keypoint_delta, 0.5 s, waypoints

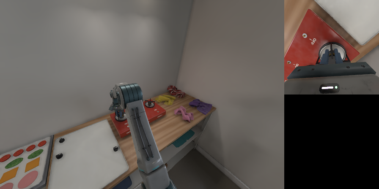R -202 590 625, 0 100 0, -98 0 21, 18. Base. Camera 711, 0 51 86, 100 0 0

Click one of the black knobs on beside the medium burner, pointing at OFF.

R443469474503500515501501505 B500500500
